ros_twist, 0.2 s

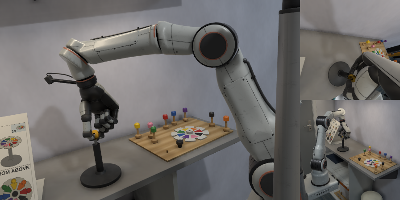R 506 305 138, -37 24 -90, 58 -69 -43, 8, tips 24 44 155, 26 83 155, 9 63 91, -14 60 81, -31 58 74. Base. Camera -257 548 469, 82 -51 -26, -55 -83 -10

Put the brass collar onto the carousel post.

twist: {linear: {x: -0.002, y: 0.001, z: 0.003}, angular: {x: 0.13, y: 0.12, z: 0.01}}
gripper: {position: 0.000}
thumb: {thumb_x: 0.000, thumb_y: 0.000, thumb_z: 0.000}
index: {index_x: 0.000, index_y: 0.000, index_z: 0.000}
middle: {middle_x: 0.000, middle_y: 0.000, middle_z: 0.000}
ring: {ring_x: 0.000, ring_y: 0.000, ring_z: 0.000}
little: {little_x: 0.000, little_y: 0.000, little_z: 0.000}
cmd_vel: {linear: {x: 0.000, y: 0.000}, angular: {z: 0.00}}
